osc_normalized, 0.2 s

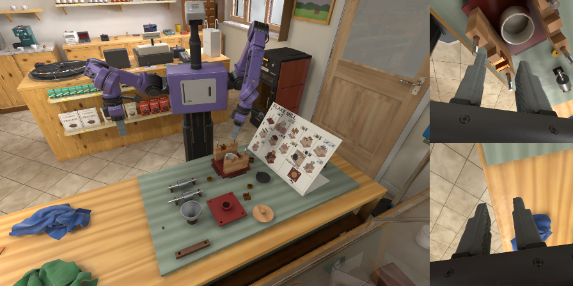R 480 -360 325, 0 0 -100, 97 24 0, 30. L 410 144 199, 0 -25 -97, 88 -47 12, 37. Base. Camera 1300 -119 816, -79 14 -59, 18 98 -1

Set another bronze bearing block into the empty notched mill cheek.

[0.000, 0.000, 0.000, 0.000, 0.000, 0.000, 0.37, 0.044, 0.150, -0.041, 0.072, -0.021, -0.407, 0.20, 0.000, 0.000, 0.000]
